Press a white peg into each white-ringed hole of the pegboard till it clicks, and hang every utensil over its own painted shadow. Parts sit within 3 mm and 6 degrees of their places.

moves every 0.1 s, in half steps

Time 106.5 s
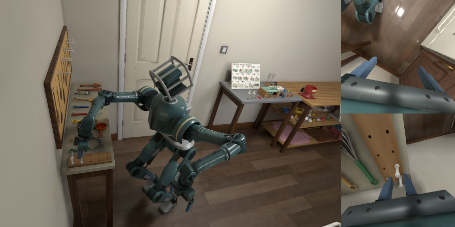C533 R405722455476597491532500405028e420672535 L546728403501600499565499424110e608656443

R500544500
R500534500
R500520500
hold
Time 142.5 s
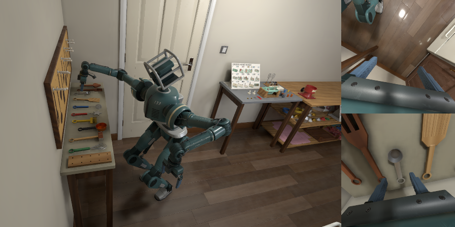C533 R339726650481598493531500405060e420690671 L534728435501600499565499424110e596656475

hold
hold
hold
R500508498500502500484
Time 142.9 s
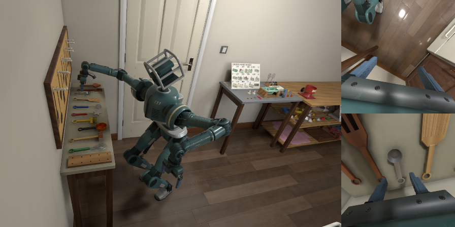C533 R339726650481598493531500405060e420690671 L534728435501600499565499424110e596656475

R497520496
R495534495500504500500
R493542495502504500500
R495542497
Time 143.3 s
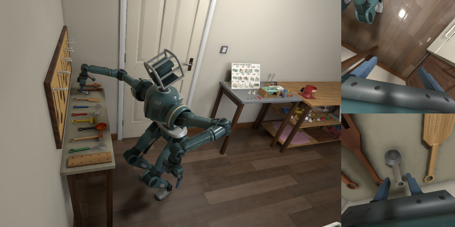C533 R338733649480598494528500404044e420690671 L534728435501600499565499424110e596656475

R500538498500502502500
R500530500
R500520500
R500510500
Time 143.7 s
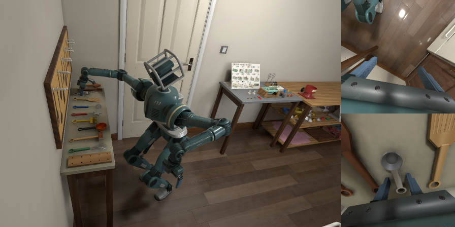C533 R337738649479598495527501404044e421691672 L534728435501600499565499424110e596656475

hold
R500508500500500498500
hold
hold
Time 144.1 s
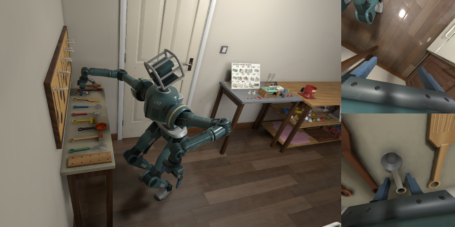C533 R337738649480598494527500404044e420690672 L534728435501600499565499424110e596656475

R500504502500500500460
R500500500500500500460
R500500500500500500460
R500498500500500500465
